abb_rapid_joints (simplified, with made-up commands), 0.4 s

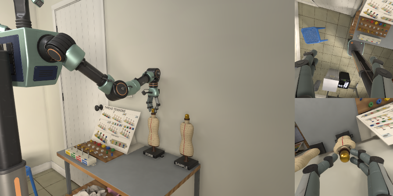R joints 40 22 68 18 -109 -72, 590 -407 307, 0 1 -100, 44 90 1, 30, tips 0 -24 145, 12 23 147, -12 23 146. L joints 13 121 139 -60 77 -48, 315 326 548, 0 0 -100, 0 -100 0, 126, tips 0 75 145, 12 -74 147, -12 -74 147. Torso joints 926. Base. Camera -498 -995 591, 85 50 -16, 50 -87 -2
T_ROB_R: MoveAbsJ [39.9,21.6,68.2,17.9,-109.2,-71.8], v10, fine, tool0;
T_ROB_R: g_MoveTo 29.6;
T_ROB_R: Set_thumb [0.0,-23.6,145.3];
T_ROB_R: Set_index [11.5,23.4,146.8];
T_ROB_R: Set_middle [-11.5,22.8,146.4];
T_ROB_L: MoveAbsJ [12.7,120.6,139.1,-59.7,76.7,-48.0], v10, fine, tool0;
T_ROB_L: g_MoveTo 126.1;
T_ROB_L: Set_thumb [0.0,75.1,145.4];
T_ROB_L: Set_index [11.5,-74.1,146.5];
T_ROB_L: Set_middle [-11.5,-74.1,146.5];
Set_torso [925.7];
Set_base [0.0,0.0,0.0];

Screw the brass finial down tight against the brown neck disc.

T_ROB_R: MoveAbsJ [40.3,21.2,67.6,16.9,-109.0,-124.4], v10, fine, tool0;
T_ROB_R: g_MoveTo 29.7;
T_ROB_R: Set_thumb [0.0,-23.5,145.2];
T_ROB_R: Set_index [11.5,23.1,146.7];
T_ROB_R: Set_middle [-11.5,22.4,146.2];
Set_base [0.0,-0.1,0.0];
